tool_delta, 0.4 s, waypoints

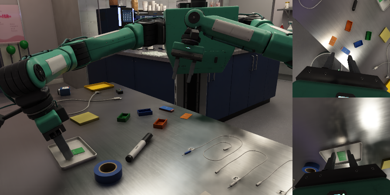R -219 299 516, 26 95 16, -53 0 85, 38. L 123 190 816, -26 94 -22, -94 -19 29, 43. Camera 318, -1 30 95, 100 4 0

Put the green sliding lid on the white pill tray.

R493501479500501500501 L500500500
